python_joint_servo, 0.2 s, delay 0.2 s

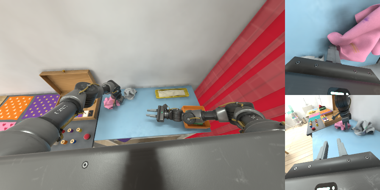R joints 39 42 -104 97 16 13 41, 396 -74 156, 27 92 -28, 96 -29 0, 29. L joints 62 3 -123 35 -43 1 -71, 598 179 15, 15 3 -99, 43 90 9, 0. Torso joints 916. Base. Head -5 57. Camera 119 -6 839, 54 -5 -84, -9 -100 0
right.servo_j([0.684, 0.740, -1.815, 1.686, 0.275, 0.229, 0.717])
right.gripper.move(0.029)
left.servo_j([1.082, 0.047, -2.146, 0.618, -0.742, 0.010, -1.243])
left.gripper.move(0.000)
torso.move(0.916)
base.move(0.000, 0.000, 0.000)
head.move(-0.086, 0.995)

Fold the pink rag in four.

right.servo_j([0.685, 0.740, -1.815, 1.685, 0.274, 0.230, 0.718])
left.servo_j([1.080, 0.044, -2.136, 0.649, -0.747, -0.014, -1.226])
head.move(-0.083, 0.996)
